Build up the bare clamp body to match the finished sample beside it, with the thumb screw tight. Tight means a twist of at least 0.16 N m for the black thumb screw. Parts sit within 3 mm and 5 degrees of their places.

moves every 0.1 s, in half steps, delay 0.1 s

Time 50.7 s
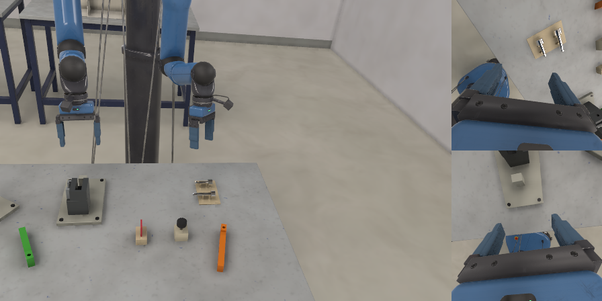C533 R410679507509597477402505479094e378639594 L504679526508597477455483412094e468645609

hold
B501504501
B504513503
B507525505
B510537507
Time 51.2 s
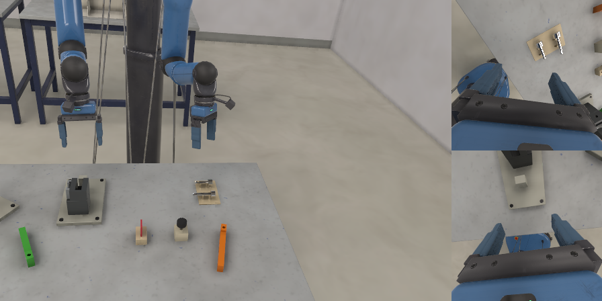C533 R414679504510597476402505479094e384639591 L508678525509597477456483412094e473645607

B513547509
B515554510
B516558511
B516559511
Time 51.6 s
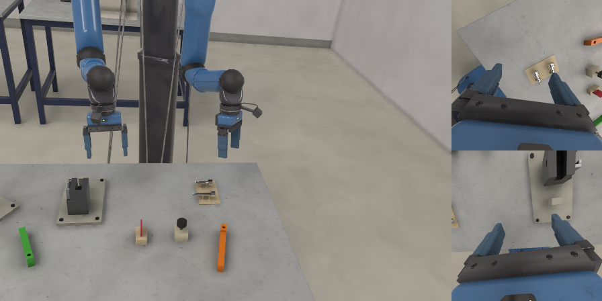C533 R441679492510597477403505476094e406639578 L534679515509597477459483411094e494645597

B515556510
B513550510
B511542509
B509532506
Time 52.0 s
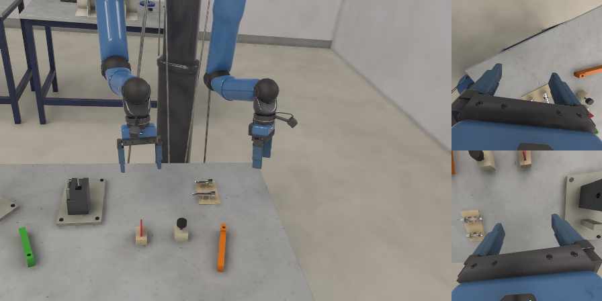C533 R466679481511597477404504473094e428639566 L558679507509597478461483409094e516645587

R494498503 L494496503 B506521504
hold
hold
hold
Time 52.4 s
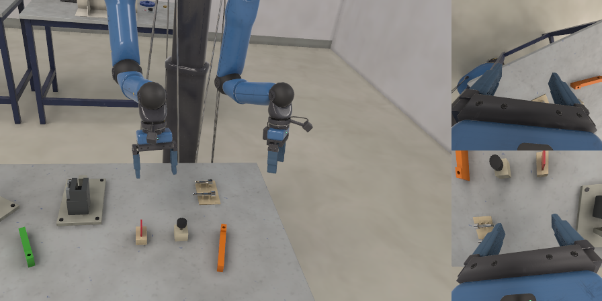C533 R472679478511597478404504472094e433639564 L564679505509597478462483409094e521645585

hold
hold
hold
R501500506500502500500 L499504490498494502497
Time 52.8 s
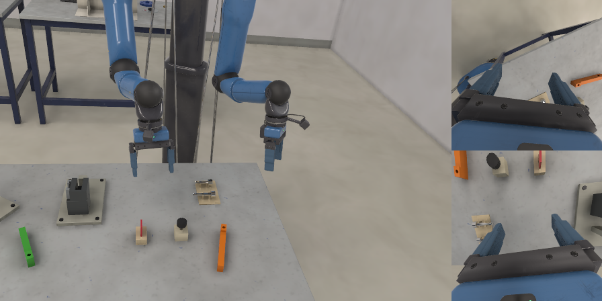C533 R471679479511597477404505472094e433639564 L563679505510597478462483409094e521645586

R490500518498504498500 L487502482495484505489
R481498533495508497500 L475502467491472509500
R474498546495510495500 L467506452488462514483
R471498561493514493500 L458510433485448518500
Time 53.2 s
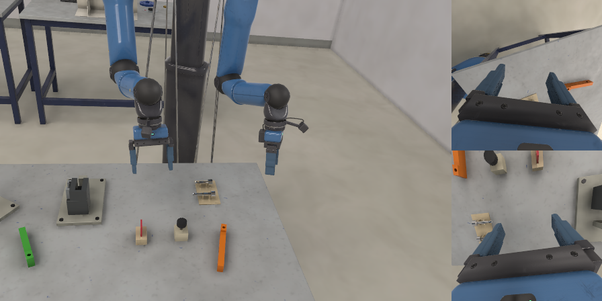C533 R467679485512596474403506477094e430642572 L558680498508596474482475405070e523646583

R466500572493516491500 L452514420481438525487
R465500578493518491500 L448514411480432529500
R463500580491520491500 L446516409480430531488
R462498582491518491500 L444516409481432533500
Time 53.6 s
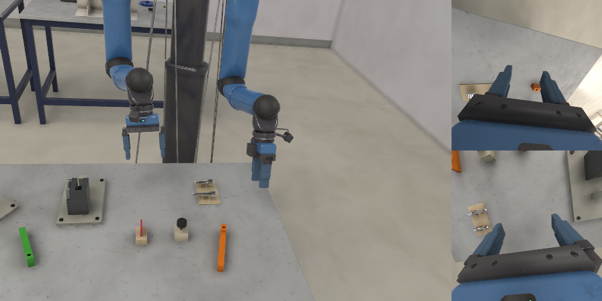C533 R460678502515593466401512490094e420646593 L548684479505593464535465413045e526646576

R460498585492518489500 L444516409481432537493
R460500583492518489500 L444518409481432539500
R460500583492518489500 L446520411484434541500
R461498580492518487500 L449524413484436541500
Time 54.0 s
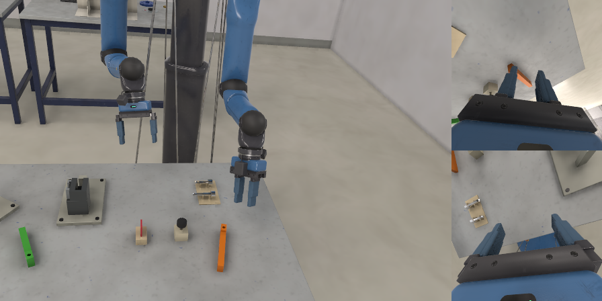C533 R450678521517589458402520503094e410643617 L535688459500588453581473449038e527645565

R461498580492518487500 L454526418486440540500
R461500580492516489500 L462524431487450536500
R465500576492514489500 L470520446490460530497
R469498565492514489500 L481516464493472521497
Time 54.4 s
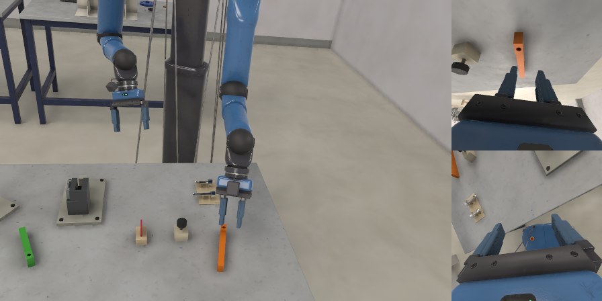C533 R442678538519585451405530513094e401631641 L527694443497583445599494486038e526643556

R475498552495512491500 L489510477496482515497
R483500537497506494500 L495506491497492507497
R491500522497504496500 L499502496
R496500511 L502500500500500500500
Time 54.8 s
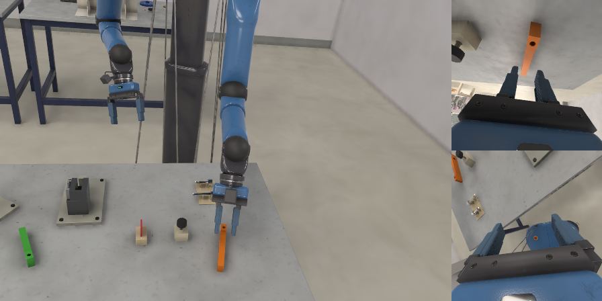C533 R438677547521582447408535518094e397622652 L525695440497582443600500495035e526643554

hold
hold
hold
L500506500
L500514498
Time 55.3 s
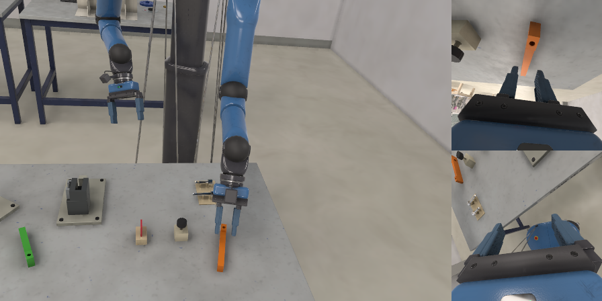C533 R438678547521582446408535519094e397622653 L525695440497582443600500495035e526643554

L497524494
L497532490
L497536490
L499534490
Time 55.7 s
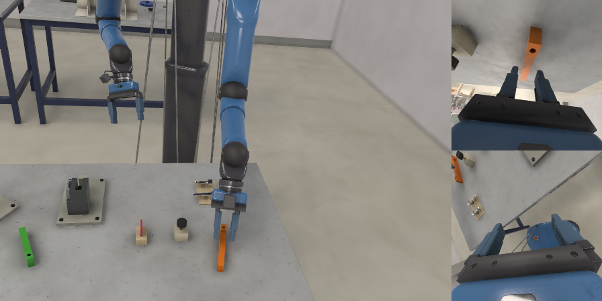C533 R438678547521582446408535519094e397622653 L524701439497582443600500495035e526642551

L499524494
L500514498
L500506498
hold
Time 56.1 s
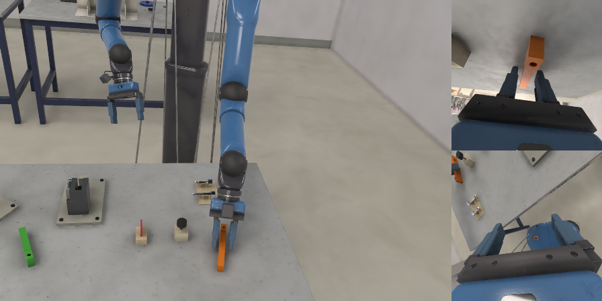C533 R438678547521582446408535519094e397622653 L524706437497582443600500495035e526642549

hold
L500500502500500500465
hold
hold
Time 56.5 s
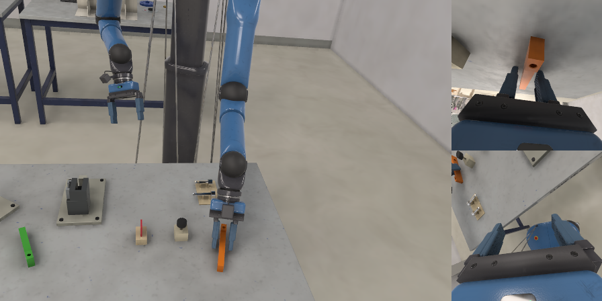C533 R438678547521582446408535519094e397622653 L524706438497582443600500495035e526642549

hold
hold
hold
hold
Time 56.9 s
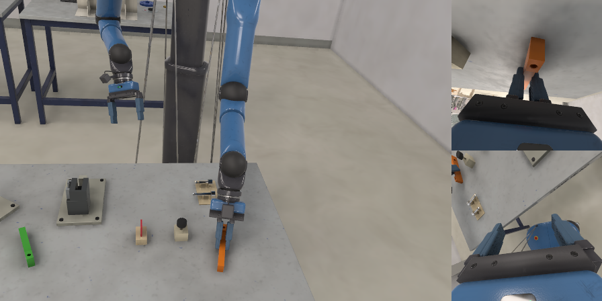C533 R438678547521582446408535519094e397622653 L524706438497582443600500495016e526642549

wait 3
L500494500
L498486500
L490472501
L479458507498498500500
L466444515498496500500
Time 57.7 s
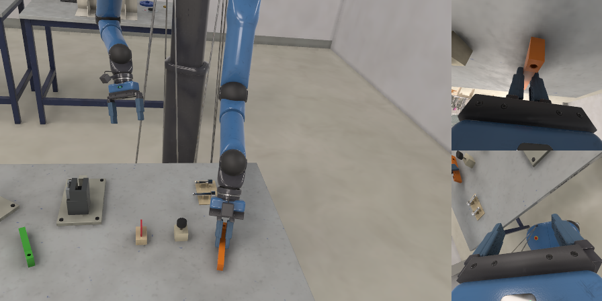C533 R438678547521582447408535519094e397622653 L523703438497582443600500495016e525642551

L453436521500496500500
L435436524500496500500
L423444527500494500500
R500500500 L416452531498494500500
